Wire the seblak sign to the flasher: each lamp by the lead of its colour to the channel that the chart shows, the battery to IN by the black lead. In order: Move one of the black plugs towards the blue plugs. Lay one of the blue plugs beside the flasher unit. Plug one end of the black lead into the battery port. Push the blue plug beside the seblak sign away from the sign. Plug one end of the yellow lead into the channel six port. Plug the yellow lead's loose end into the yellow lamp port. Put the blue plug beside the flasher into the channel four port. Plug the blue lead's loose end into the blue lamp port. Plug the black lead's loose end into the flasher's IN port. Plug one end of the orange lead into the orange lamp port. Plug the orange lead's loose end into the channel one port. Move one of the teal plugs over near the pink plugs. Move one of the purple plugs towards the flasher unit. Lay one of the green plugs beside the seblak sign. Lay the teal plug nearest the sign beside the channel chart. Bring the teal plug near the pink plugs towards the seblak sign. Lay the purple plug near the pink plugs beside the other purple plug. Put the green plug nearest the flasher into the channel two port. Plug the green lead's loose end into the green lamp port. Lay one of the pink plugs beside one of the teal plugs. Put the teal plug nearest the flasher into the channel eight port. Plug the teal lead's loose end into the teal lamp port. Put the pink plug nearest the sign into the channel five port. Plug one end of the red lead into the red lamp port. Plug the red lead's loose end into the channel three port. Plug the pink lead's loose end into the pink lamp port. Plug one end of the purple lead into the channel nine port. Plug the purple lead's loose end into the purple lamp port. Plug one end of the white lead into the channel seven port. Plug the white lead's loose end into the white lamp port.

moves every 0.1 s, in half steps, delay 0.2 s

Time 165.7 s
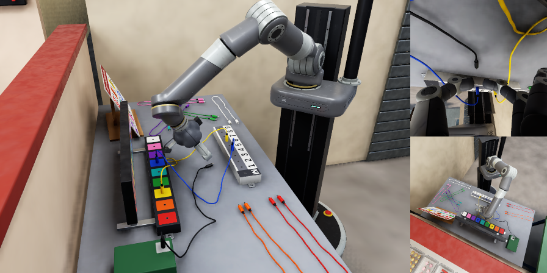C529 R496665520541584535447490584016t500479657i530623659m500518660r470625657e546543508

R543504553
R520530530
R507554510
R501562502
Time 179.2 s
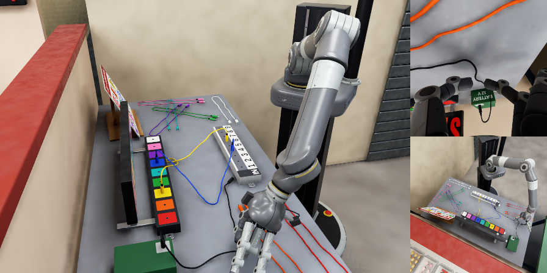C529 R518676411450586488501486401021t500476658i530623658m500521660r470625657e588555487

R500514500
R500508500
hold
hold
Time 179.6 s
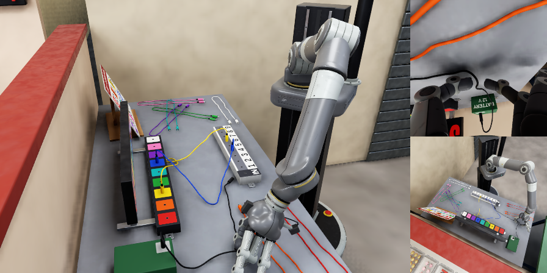C529 R518681410450586487501486401021t500476658i530623658m500521660r470625657e588557486

hold
Rt500505500m500495500
hold
Rt500505500m500495500
Rt500504500m500495500
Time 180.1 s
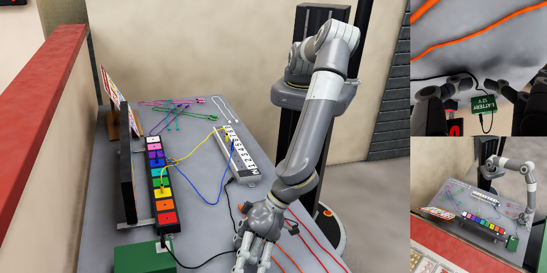C529 R519681410450586487501486401016t500479658i530623658m500518660r470625657e588557486

Rt500503500m500495500
Rt500503500m500495500
Rt500504500m500495500
Rt500504500m500495500
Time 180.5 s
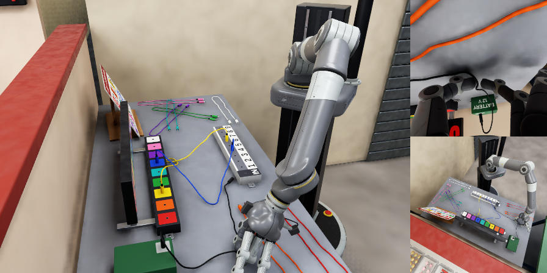C529 R519681410450586487501486401007t500483658i530623658m500513660r470625657e588557486

Rt500504500m500495500
Rt500505500m500495500
Rt500505499m500494499
Rt500501499m500498499
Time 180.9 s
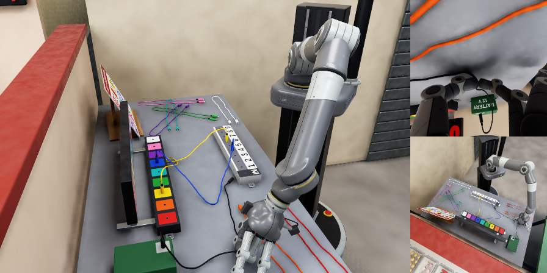C529 R519681410450586487501486401000t500486660i530623658m500509662r470625657e588557486

Rt500505496i500499500m500492495r500498502
Rt500508494i500496503m500487492r500494505
Rt500510494i500492506m500484491r500492506
Ri500493506r500492506
Ri500495504r500492506
Ri500497502m500487492r500492505
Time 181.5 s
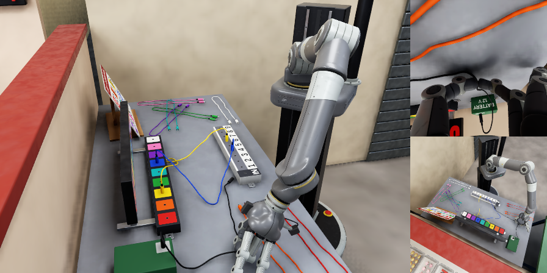C529 R518681410450586487501486401000t500487658i530613666m500507660r470618662e588557486

Rr500492505
Ri500498502r500492505
Ri500497501r500492505
Rt500507496i500499500m500489493r500496503
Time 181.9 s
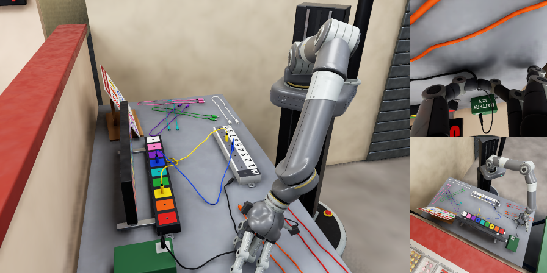C529 R518681410450586487501486401000t500488658i530609670m500506660r470609668e588557486

Rt500502498i500505496m500498497r500507496
Rt500496500i500513491m500507500r500516489
Rt500494500i500522483m500510500r500516489
Rt500494501i500518486m500510501r500514489
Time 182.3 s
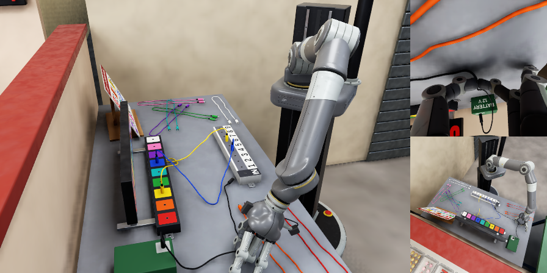C529 R518681410450586487501486401000t500487658i530605672m500507659r470608670e588557486

Ri500510491m500506501
Rt500498500i500505496
Rm500499500
R500502500m500499500
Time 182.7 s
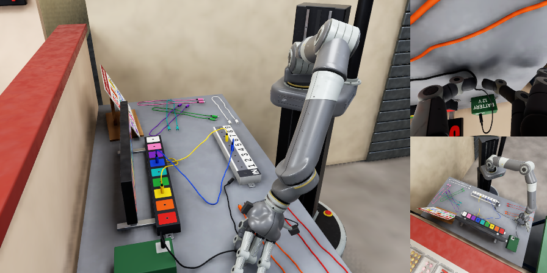C529 R519681410450586487501486401012t500482658i530623658m500517660r470624658e588557486

R500504500
R500506500
R500508500
R500506500
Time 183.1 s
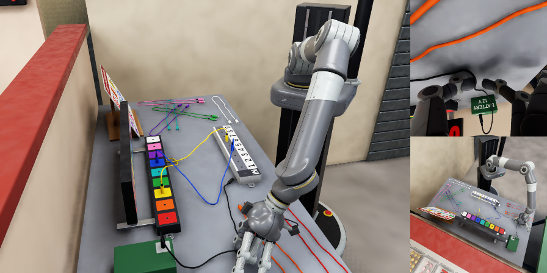C529 R519682410450586487501486401012t500481658i530625657m500516660r470625657e588558485

hold
R501500502
hold
hold
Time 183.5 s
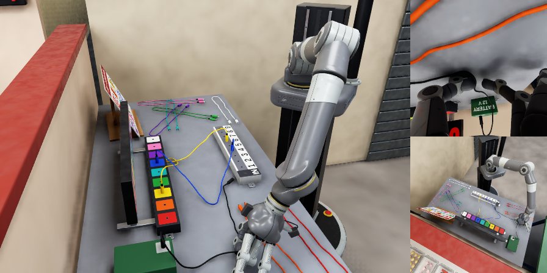C529 R519683410450586487501486401012t500481658i530625657m500516660r470625657e588559485

hold
Rt500505500m500495500
hold
Rm500495500
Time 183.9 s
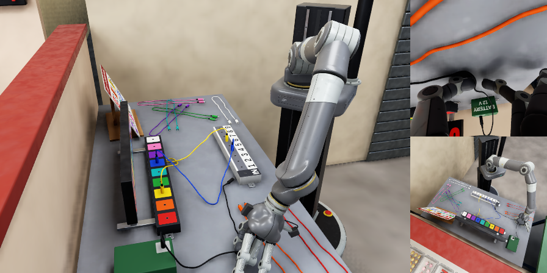C529 R519683411450586487501486401011t500482658i530625657m500516660r470625657e588558485

Rt500504500m500495500
Rt500503500m500495500
Rt500503500m500495500
R498500496t500504500m500495500
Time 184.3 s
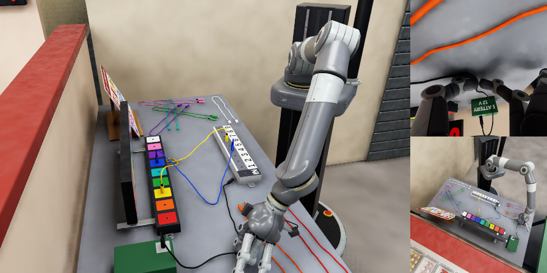C529 R519683411450586487501486401000t500487658i530625657m500510660r470625657e588558485

R499500492m500494499
R497498484500498500500t500503498i500499501m500495497r500499501
R495498474500496500500t500506495i500495504m500489493r500494505
R493498464500494500500t500510494i500493506m500484490r500493506
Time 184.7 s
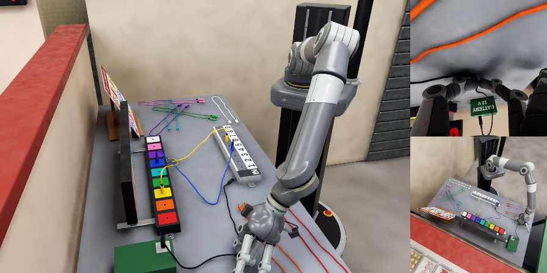C529 R518683409450586487501486401000t500487659i530625657m500509662r470625657e587560485

R492496458500494500500t500510494i500493506r500493506
R490492454500494500500t500509495i500492506r500492506
R489492455500494500500i500492506r500492506
R489492455499494498500i500492506r500492506
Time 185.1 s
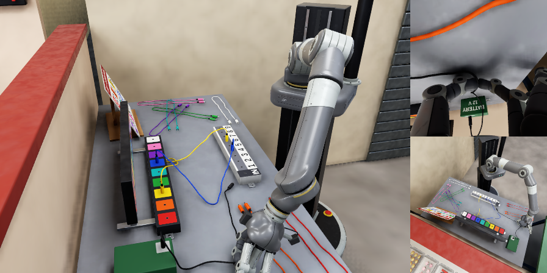C529 R516682400451586486505486401000t500488658i530617663m500507660r470617664e583565483

R485490456498494501500i500492505r500492505
R485484456498494501500i500492505r500492505
R488482457500494500500i500493504r500493504
R486480463498494501500i500493504r500493504
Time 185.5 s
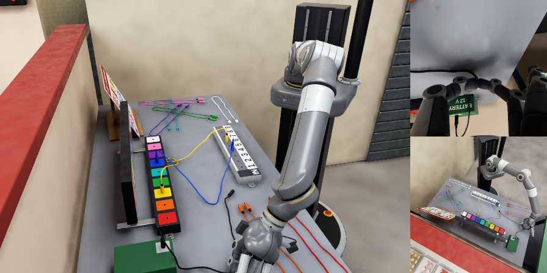C529 R514679389451586483510486401000t500488658i530607670m500507660r470607670e578573482

R487482466497494499500i500493503r500494503
R490482472499494498500i500495503r500495502
R493488479i500495502r500496502
R496494486i500495502r500496502
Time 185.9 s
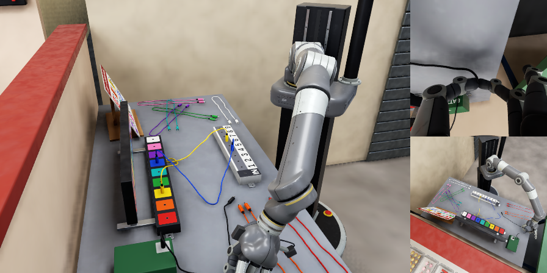C529 R511675382453586481514486402000t500488658i530599674m500507660r470599674e574579482

Ri500497501r500496502
Ri500498501r500497501
hold
R500498500
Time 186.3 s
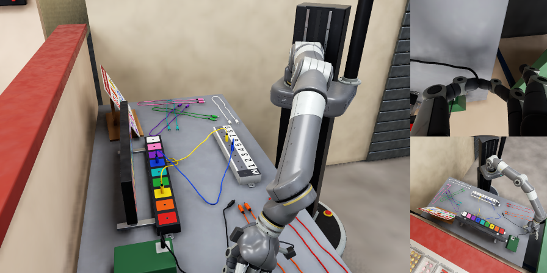C529 R510674380453586481514486402000t500488658i530595676m500507660r470595676e573582481

hold
hold
R497494499
R493484499
R488470499
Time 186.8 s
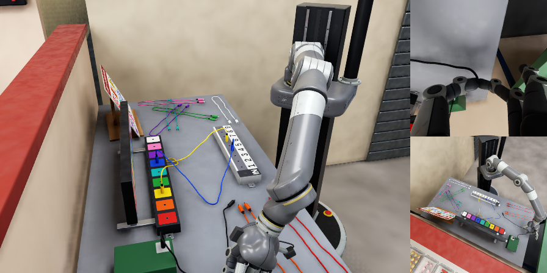C529 R510674380453586481514486402000t500488658i530594677m500507660r470594676e573581481

R486456498
R483446497
R483440497
R481438497
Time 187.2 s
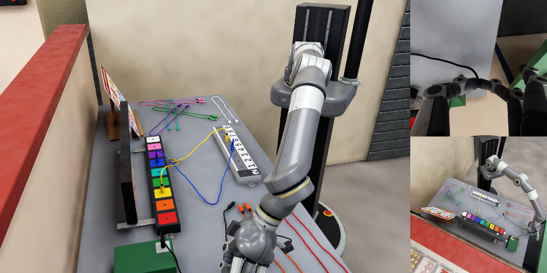C529 R508666379453586481514486402000t500488658i530594677m500507660r470594676e571578482

R482434499
R486434502
R489434505
R491434504501500502500
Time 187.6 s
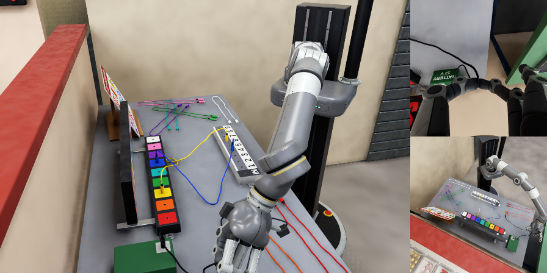C529 R504652379453586481514486402000t500488658i530594677m500507660r470594676e569573484

R492436506
R492440506
R492448506
R493460503
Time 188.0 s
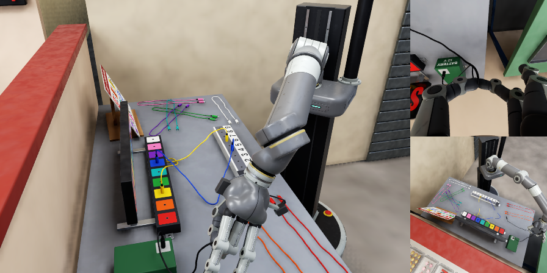C529 R502638380452586481515486402000t500488658i530594677m500507660r470594676e569567486

R495474502
R496486502
hold
hold
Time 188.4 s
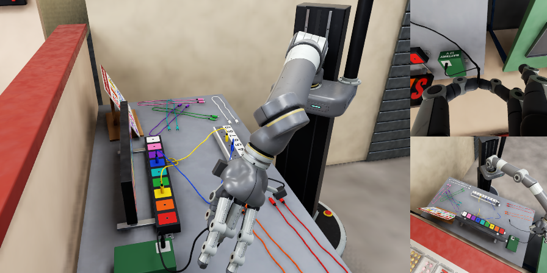C529 R500630381452586481515486402000t500488658i530594677m500507660r470594676e568565486

hold
R502510499
R504524498
R505542496
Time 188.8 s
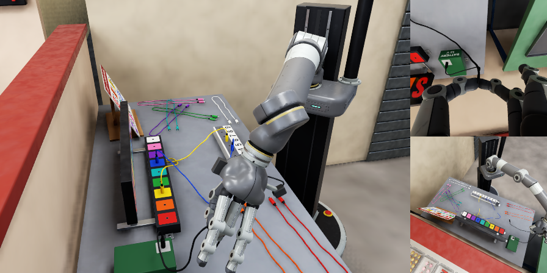C529 R500630381452586481515486402000t500488658i530594677m500507660r470594676e568565486

R506556495
R510568493
R512572492
R515576493
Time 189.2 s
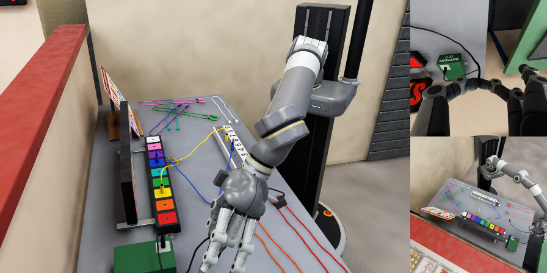C529 R502640380452586481514486402000t500488658i530594677m500507660r470594676e569570485

R516578493
R523576492
R526572495
R527572497
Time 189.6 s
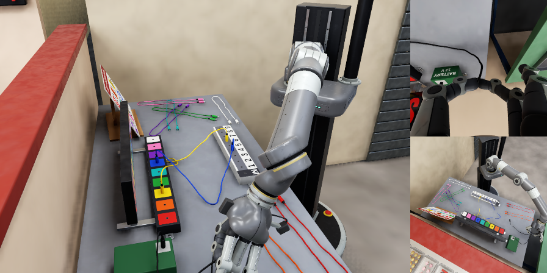C529 R505658378452586481514487402000t500488658i530594677m500507660r470594676e571579482

R528570499
R528566499
R524556500
R517540503
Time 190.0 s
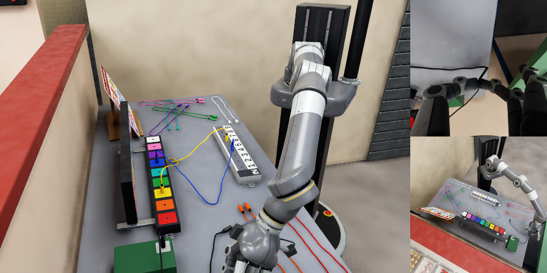C529 R511674378452586481514487402000t500488658i530594677m500507660r470594676e574587481

R510526502
R505510502
R503504501
hold
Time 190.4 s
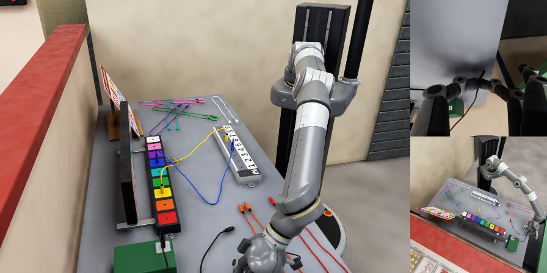C529 R515682378452586481514486402000t500488658i530594677m500507660r470594676e575589480

hold
hold
Rt500505497i500506497m500491494r500506497
Rt500496499i500517491m500503498r500517491
